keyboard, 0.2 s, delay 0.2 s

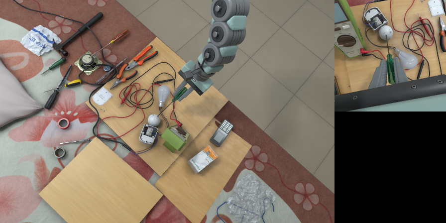R 142 870 375, -34 93 -16, -72 -14 68, 17. Base. Camera 1013, 10 94 33, 99 -11 0

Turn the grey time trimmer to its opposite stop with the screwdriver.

> d2 s3 k6 e9 l4 x15
